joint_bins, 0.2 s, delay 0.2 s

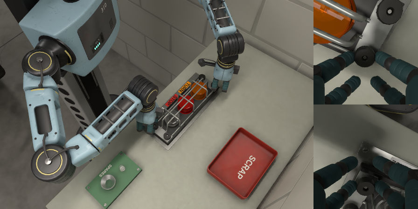R joints 71 57 -78 131 -101 93 154, 358 -170 49, 0 0 -100, -14 99 0, 18, tips 19 -17 131, 19 17 131, -19 19 132, -19 -20 131. L joints 88 21 -93 76 89 -85 -28, 537 79 49, 0 0 -100, -14 99 0, 22, tips 19 18 131, 19 -20 131, -19 -14 131, -19 14 131. Torso joints 680. Base. Camera 596 -530 927, -24 44 -87, 91 40 -5

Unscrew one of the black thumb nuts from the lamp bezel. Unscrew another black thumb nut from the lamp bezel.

131 132 127 126 131 127 33 0 128 129 128 128 126 127 128 125 127 128 131 127 128 134 129 135 128 128 217 13 128 126 128 128 129 128 128 130 128 128 127 128 126 128 128 128
